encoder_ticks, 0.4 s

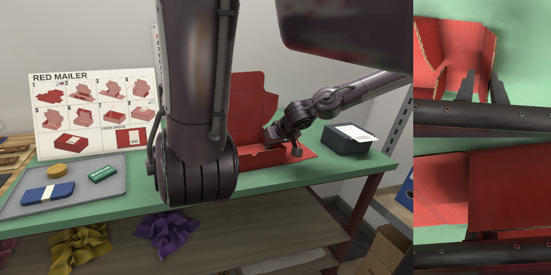R joints 36 38 -89 92 -3 -52 90, 470 -114 18, 57 2 -82, -3 100 1, 3. L joints -3 2 -2 95 -28 -87 32, 439 189 59, 7 0 -100, -5 100 0, 23. Torso joints 927. Base. Camera -144 271 434, 85 -21 -48, -24 -97 0
2457,2485,1030,3092,2019,1455,3077,3,2010,2066,2031,3132,1731,1054,2416,23,927,0,0,2048

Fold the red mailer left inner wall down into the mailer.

2455,2477,1011,3076,2042,1461,3070,0,2010,2064,2031,3132,1731,1052,2416,0,926,0,0,2048
